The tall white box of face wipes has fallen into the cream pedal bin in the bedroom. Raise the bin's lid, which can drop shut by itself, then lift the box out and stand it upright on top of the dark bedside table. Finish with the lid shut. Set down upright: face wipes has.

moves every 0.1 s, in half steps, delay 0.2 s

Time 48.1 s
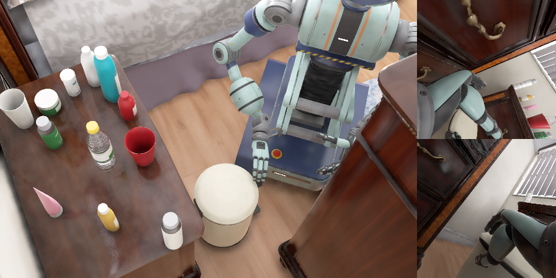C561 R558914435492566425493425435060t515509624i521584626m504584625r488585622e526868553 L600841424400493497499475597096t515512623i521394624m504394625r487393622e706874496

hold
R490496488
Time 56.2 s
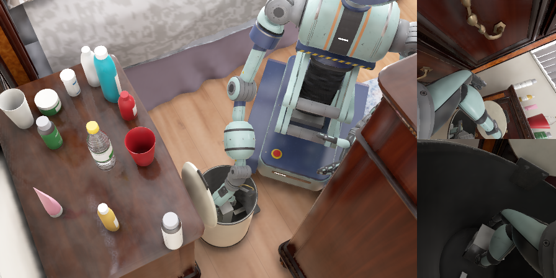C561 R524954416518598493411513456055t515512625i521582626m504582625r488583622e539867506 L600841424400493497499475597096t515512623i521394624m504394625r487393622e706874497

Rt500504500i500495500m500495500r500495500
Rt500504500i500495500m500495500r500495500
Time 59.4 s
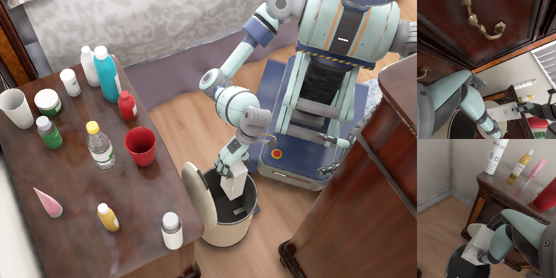C561 R526828402520598496415515450045t515516624i520576625m504577625r487576622e513822481 L600841424400493497499475597096t515512623i521394624m504394625r487393622e706874497

R486430457505502487500e511402466
R490452471503502491500e513430477
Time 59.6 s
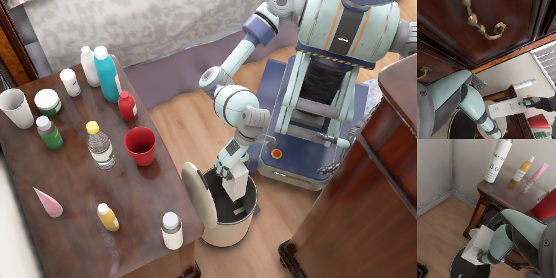C561 R526821398523597498415519450045t515516624i520576625m504577625r487576622e513810477 L600841424400493497499475597096t515512623i521394624m504394625r487393622e706874497

R495476485e512464485
hold
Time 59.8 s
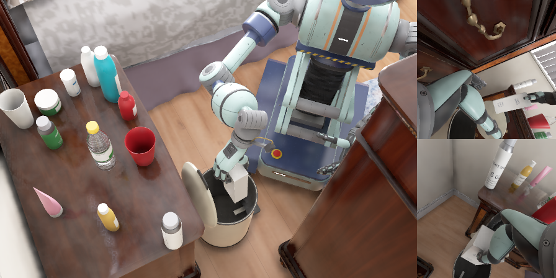C561 R524815393528596500416524451045t515516624i520576625m504577625r487576622e513802475 L600841424400493497499475597096t515512623i521394624m504394625r487393622e706874497

hold
hold
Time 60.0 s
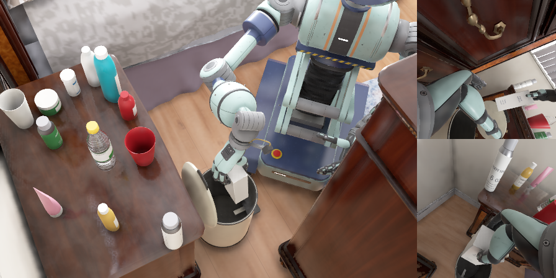C561 R524813392528596501416525452045t515516624i520576625m504577625r487576622e513800475 L600841424400493497499475597096t515512623i521394624m504394625r487393622e706874497

R501496503
hold
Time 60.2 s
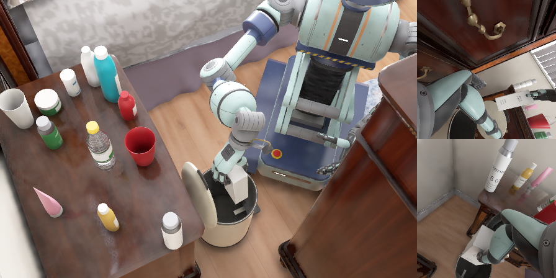C561 R524813392528596500416525452045t515516624i520576625m504577625r487576622e513801475 L600841424400493497499475597096t515512623i521394624m504394625r487393622e706874497

R501494503 L501496503
R501486503e510486491 L501488503e497488490
R501472503e510474491 L500476500e497474490
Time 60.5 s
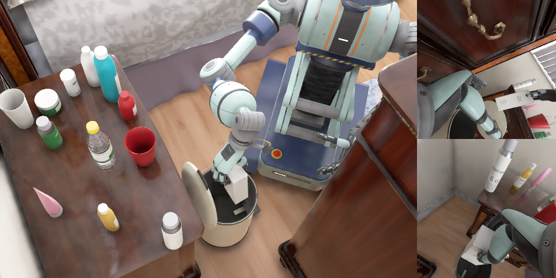C561 R524813392528596500416525452045t515516624i520576625m504577625r487576622e513801475 L600841424400493497499475597096t515512623i521394624m504394625r487393622e706874497

R503458503e509460493 L499462502e497460490
R502452505e510454491 L501452503e496456488
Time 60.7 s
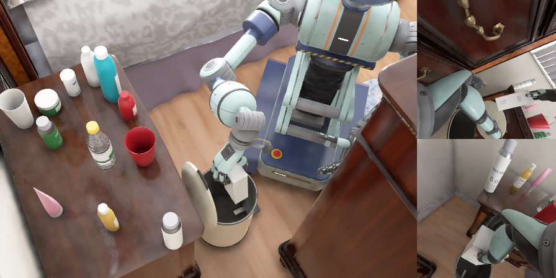C561 R524809392528596500416525452045t515516624i520576625m504577625r487576622e513798475 L600838423400493497499475597096t515512623i521394624m504394625r487393622e706872497

R500442504501502498500e512446490 L501442503e495454485
R500442504e512446490 L501444503e495454485
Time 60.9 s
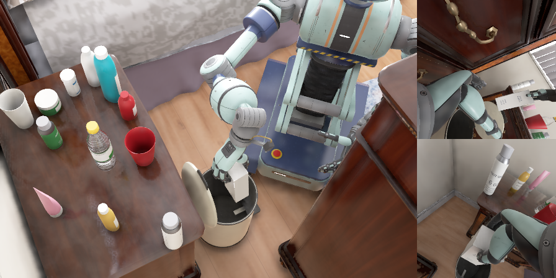C561 R524806392528596500416525452045t515516624i520576625m504577625r487576622e513794475 L600834423400493497499475597096t515512623i521394624m504394625r487393622e706867497

R501448503500500500500e512450492 L501452503e496454488
R501452503e510454491 L501456503e498454489
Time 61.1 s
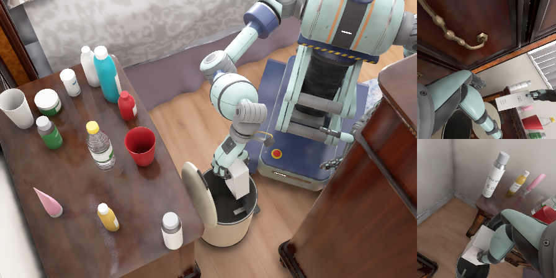C561 R524800392529596500416526452045t515516624i520576625m504577625r487576622e514788475 L600828423400493497499475597096t515512623i521394624m504394625r487393622e706863496

R501452503e510454491 L499456502e496456488
R503452503e510454491 L499454502e496456488
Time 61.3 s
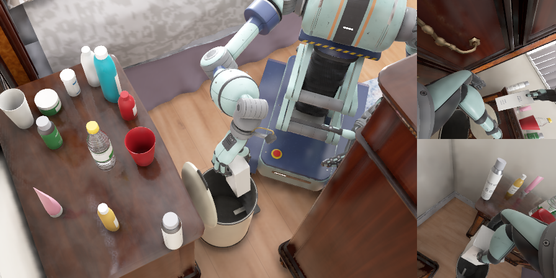C561 R524795392529596500416525452045t515516624i520576625m504577625r487576622e514783475 L600824423400493497499475597096t515512623i521394624m504394625r487393622e706858496

R500452504e509454493 L501454503e496456488
R500454504e509454493 L501454503e496456488
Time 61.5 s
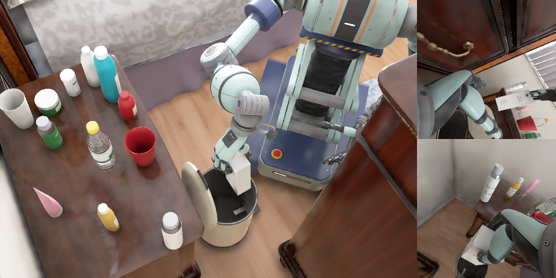C561 R524790392529596500416525452045t515516624i520576625m504577625r487576622e514779474 L600819423400493497499475597096t515512623i521394624m504394625r487393622e706853496

R500454504e510456491 L501456503e496456488
R503454503e512454492 L501456503e496456488
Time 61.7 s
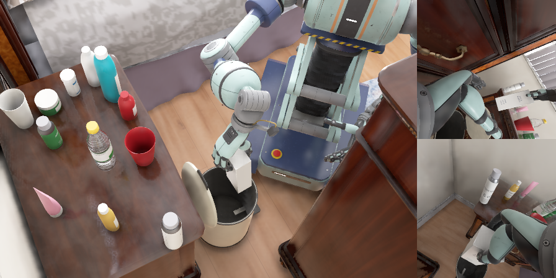C561 R524786392529596500416525452045t515516624i520576625m504577625r487576622e514774475 L600814423400493497499475597096t515512623i521394624m504394625r487393622e706849496

R503452503e512454492 L501456503e496456488
R501452503e512454492 L501454503e497456486
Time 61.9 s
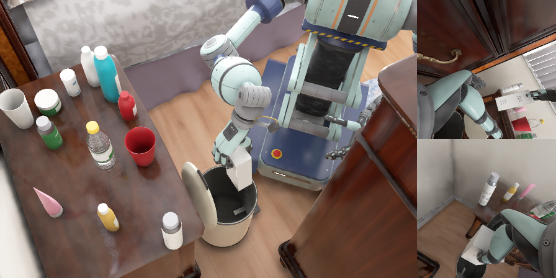C561 R524781392529596500416525452045t515516624i520576625m504577625r487576622e514770475 L600810423400493497499475597096t515512623i521394624m504394625r487393622e706844496

R500454504e512456492 L499456502e497456486
R500458504e509456493 L499458502e498454489
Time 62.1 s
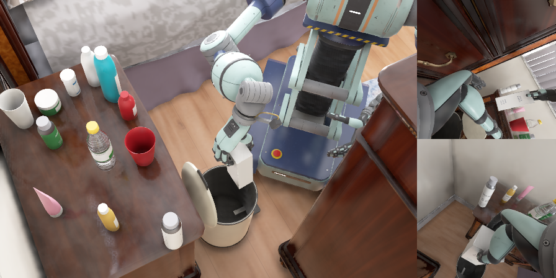C561 R524775392529596500416525452045t515516624i520576625m504577625r487576622e514765475 L600804423400493497499475597096t515512623i521394624m504394625r487393622e706840496

R503468503e508462495 L501470503e500456494
R501480503e509474493 L500482504e499470491
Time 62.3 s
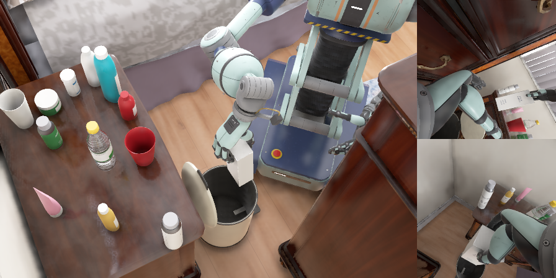C561 R524771392529596500416525452045t515516624i520576625m504577625r487576622e513761475 L600800423400493497499475597096t515512623i521394624m504394625r487393622e706835496

Le497490486
hold
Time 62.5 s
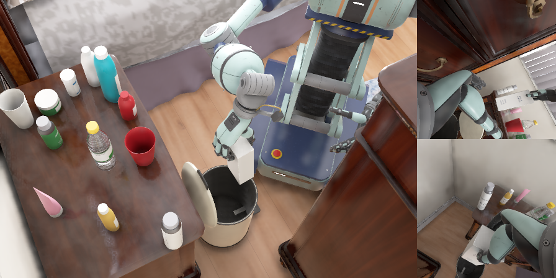C561 R524770392529596500416525452045t515516624i520576625m504577625r487576622e513758475 L600799424400493497499475597096t515512623i521394624m504394625r487393622e707831497

hold
R503492503 L501494503
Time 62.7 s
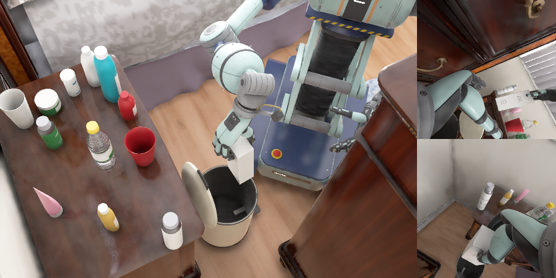C561 R524771392529596501416525452045t515516624i520576625m504577625r487576622e513758475 L600799423400493497499475597096t515512623i521394624m504394625r487393622e707831497

Rt501522496i500487498
R496494505
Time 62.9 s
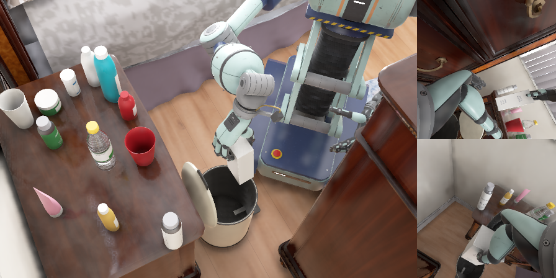C561 R524770392529596500416525452045t515516624i520576625m504577625r487576622e513758475 L600799423400493497499475597096t515512623i521394624m504394625r487393622e707831497

R478496502
R453498500497500501500
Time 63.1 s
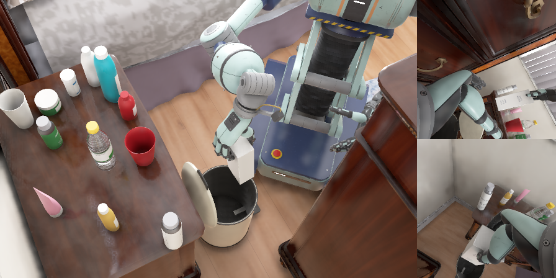C561 R523770392529596500416525452045t515516624i521576626m504577625r487576622e513758475 L600799423400493497499475597096t515512623i521394624m504394625r487393622e707831497

R426498498497500503500
R407500498496500505500
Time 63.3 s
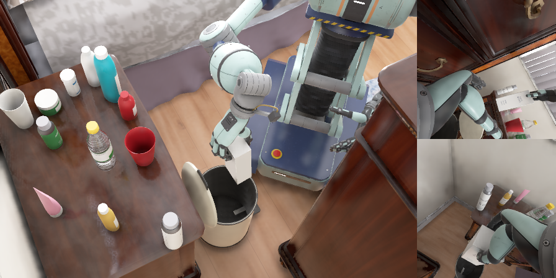C561 R517770391528596500416524452045t515516624i521576626m504577625r487576622e512757476 L600799423400493497499475597096t515512623i521394624m504394625r487393622e707831497

R401498497495500507500
R399500497495500507500
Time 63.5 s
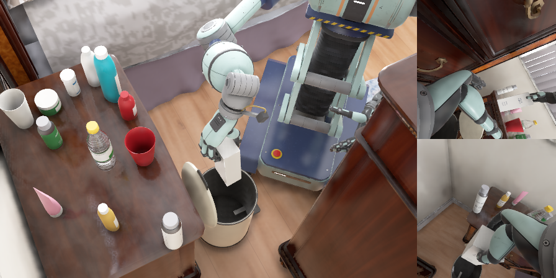C561 R507771390526596499416522451045t515516624i521576626m504577625r487576622e510757478 L600799423400493497499475597096t515512623i521394624m504394625r487393622e707831497

R401498497496500505500
R401500497496500505500
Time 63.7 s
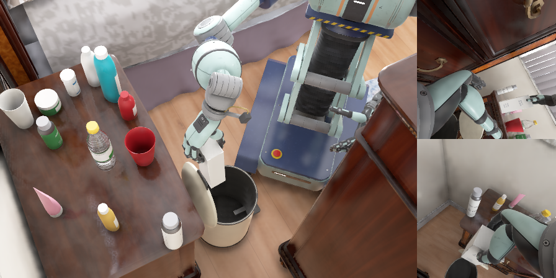C561 R496771389524597498415520451045t515516624i521576626m504577625r487576622e508755479 L600799423400493497499475597096t515512623i521394624m504394625r487393622e707831497

R402500500495500507500
R404502501495500507500
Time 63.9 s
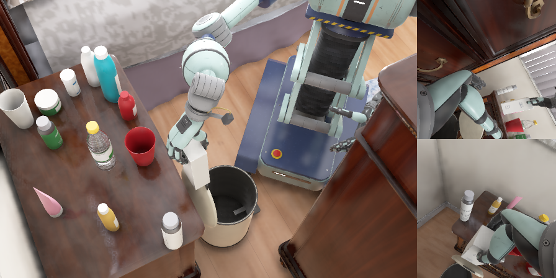C561 R488771389523597497415519451045t515516624i521576626m504577625r487576622e507753480 L600799423400493497499475597096t515512623i521394624m504394625r487393622e707831497

R418508502496500505500
R440518501
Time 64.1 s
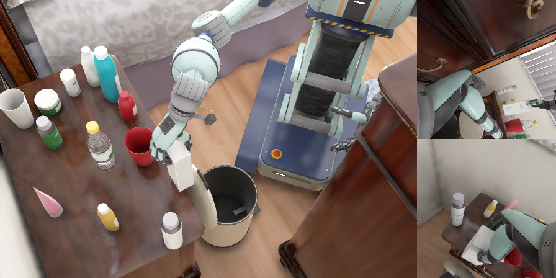C561 R475772388521598496415516450045t515516624i521576626m504577625r487576622e507751480 L600799423400493497499475597096t515512623i521394624m504394625r487393622e707831497

R471528504499502504500
R495530507
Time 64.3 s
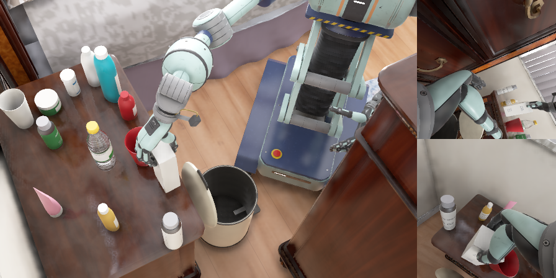C561 R470774388521598495415516450045t515516624i521576626m504577625r487576622e509748479 L600799423400493497499475597096t515512623i521394624m504394625r487393622e707831497

R506526507
R505516508 L501498503
